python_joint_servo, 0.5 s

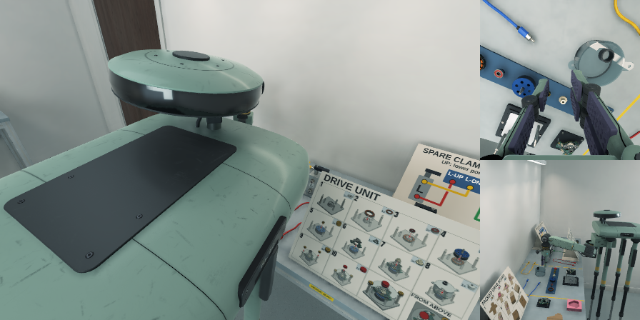R joints -78 112 80 94 66 96 -41, 675 225 140, 1 -1 -100, 36 -93 2, 30. Torso joints 616. Base. Camera -179 -252 681, 72 42 -55, 51 -86 2
arm.servo_j([-1.367, 1.963, 1.404, 1.649, 1.153, 1.679, -0.713])
arm.gripper.move(0.030)
torso.move(0.616)
base.move(0.000, 0.000, 0.000)

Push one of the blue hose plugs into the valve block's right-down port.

arm.servo_j([-1.301, 1.934, 1.615, 1.401, 1.209, 1.588, -1.277])
